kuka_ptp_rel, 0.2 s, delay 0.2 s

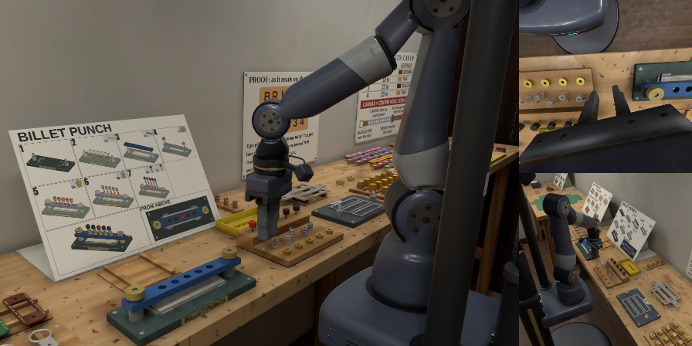R joints -36 7 116 0 57 21, 288 168 81, 0 1 -100, -25 97 1, 27. Torso joints 451. Base. Camera -239 779 413, 65 -72 -26, -74 -68 3

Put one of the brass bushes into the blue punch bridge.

PTP_REL {A1 2.36, A2 -1.18, A3 2.04, A4 -0.33, A5 -1.14, A6 -22.78}
